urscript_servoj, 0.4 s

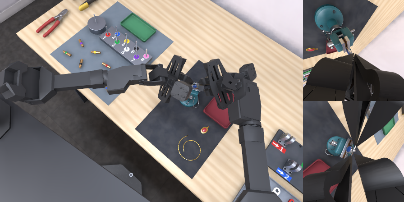R joints 28 38 57 21 59 49, 582 -125 139, 25 48 -84, 40 74 54, 6. L joints 49 58 32 -5 33 -47, 565 -92 135, 59 -60 -55, 74 12 66, 2. Camera 209 -135 771, 33 17 -93, 55 -84 4
servoj([0.4833, 0.6702, 0.9864, 0.3692, 1.0301, 0.8538]) # right
rq_move(232) # right
servoj([0.8515, 1.0093, 0.5646, -0.0858, 0.5780, -0.8131]) # left
rq_move(248) # left

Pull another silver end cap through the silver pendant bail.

servoj([0.4608, 0.6701, 0.9843, 0.3692, 1.0301, 0.8564]) # right
servoj([0.8513, 0.9982, 0.5821, -0.0858, 0.5775, -0.8131]) # left
rq_move(252) # left
